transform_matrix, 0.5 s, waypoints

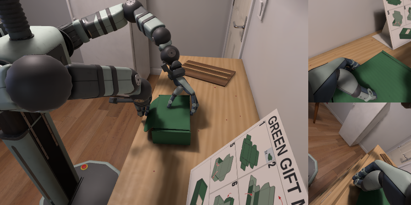R 403 14 914, -10 0 -100, -1 100 0, 0, tips 10 36 103, 18 41 105, 4 43 106, -10 38 99. L 555 19 944, -25 -52 -82, -97 12 22, 73, tips 14 4 104, 17 -82 105, 4 -82 105, -11 -82 102. Base. Camera 552 -548 1399, -13 79 -60, 99 14 -4
right matrix: -0.995 -0.012 -0.097 0.403 -0.013 1.000 0.003 0.014 0.097 0.005 -0.995 0.914; gripper: 0.000; thumb: 0.010 0.036 0.103; index: 0.018 0.041 0.105; middle: 0.004 0.043 0.106; ring: -0.010 0.038 0.099
left matrix: 0.011 -0.968 -0.249 0.555 -0.846 0.124 -0.518 0.019 0.533 0.217 -0.818 0.944; gripper: 0.073; thumb: 0.014 0.004 0.104; index: 0.017 -0.082 0.105; middle: 0.004 -0.082 0.105; ring: -0.011 -0.082 0.102
base: 0.000 0.000 0.000

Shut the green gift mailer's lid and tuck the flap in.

right matrix: -0.997 -0.013 0.080 0.405 -0.012 1.000 0.008 0.013 -0.080 0.007 -0.997 0.909; thumb: 0.011 0.039 0.102; index: 0.018 0.040 0.104; middle: 0.004 0.041 0.105; ring: -0.011 0.042 0.102
left matrix: 0.007 -0.886 -0.463 0.560 -0.848 0.240 -0.472 0.023 0.530 0.396 -0.750 0.949; gripper: 0.069; thumb: 0.011 0.001 0.105; index: 0.017 -0.081 0.106; middle: 0.004 -0.081 0.106
base: 0.000 0.001 0.000
